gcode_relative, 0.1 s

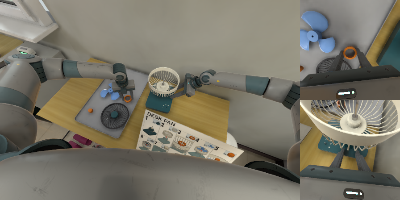R 572 -106 825, 6 59 -81, 100 -10 0, 46. L 516 203 808, 1 0 -100, 25 -97 0, 52. Base. Head 6 60. Camera 117 6 1510, 49 5 -87, 10 -99 0

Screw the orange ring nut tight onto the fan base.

T1 G91 G1 X0.0 Y0.0 Z0.0 A0.0 B0.0 C0.0 S46.4
T2 G91 G1 X0.5 Y-2.0 Z18.9 A0.0 B0.0 C3.4 S42.2
